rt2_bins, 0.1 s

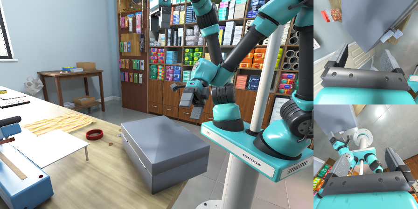R 503 -168 479, 0 0 -100, 0 -100 0, 94. L 478 61 173, 57 41 -71, -70 -22 -68, 85. Camera 828 512 370, -40 -86 -30, -91 42 2

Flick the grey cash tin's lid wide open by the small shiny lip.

0 128 128 128 128 128 128 0 128 125 118 134 127 120 24
